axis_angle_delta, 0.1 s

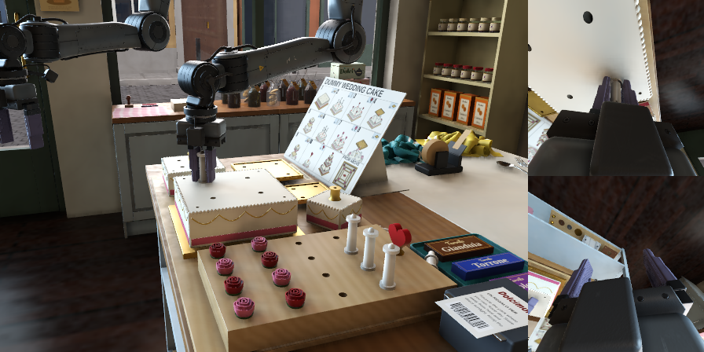R 508 -332 946, 0 0 -100, 0 -100 0, 94. L 342 36 872, 0 0 -100, 28 -96 0, 23. Base. Camera 1091 589 1182, -84 -45 -32, -47 88 0

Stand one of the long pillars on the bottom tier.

left rotation: -0.72 -0.44 0.53 0.1; gripper: 3.7
base: 0.0 0.0 0.0
